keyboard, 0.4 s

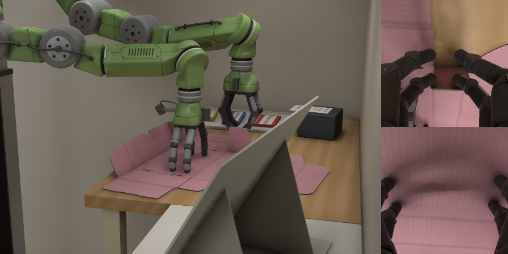R -2 449 1401, 0 100 0, 32 0 95, 123, tips 19 -69 147, 18 69 146, -18 69 146, -18 -69 146. L 134 392 1524, 0 100 0, 91 0 -41, 22, tips 18 19 146, 18 -19 146, -18 -19 147, -18 19 147. Base. Camera 464, 0 25 97, 100 0 0

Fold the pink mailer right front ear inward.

R> a7 r35 s8 x34 thumb 0 7 0 index 0 -15 0 middle 0 -15 0 ring 0 14 0 L> a13 r17 w12 q9 z54 thumb 0 23 0 index 0 -22 0 middle 0 -22 0 ring 0 23 0
